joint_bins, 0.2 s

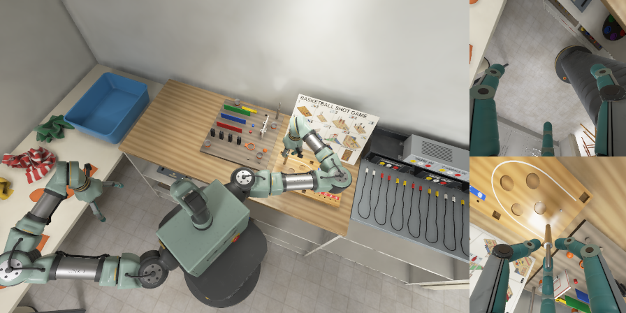R joints 91 138 -87 125 -126 114 99, 56 -579 153, 0 0 -100, 87 50 0, 28, tips 0 -22 146, 19 11 146, -19 11 146. L joints 120 46 -92 114 -105 123 -63, 399 212 329, 0 0 -100, 0 -100 0, 142, tips 0 82 147, 71 -41 147, -71 -41 147. Torso joints 429. Base. Camera -207 76 1277, 34 -34 -87, -71 -71 0

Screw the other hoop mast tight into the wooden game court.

118 114 144 112 133 136 123 50 128 128 128 128 128 128 128 128 128 128 128 128 128 128 128 128 255 128 128 128 128 128 128 128 128 128 128 128 128 128
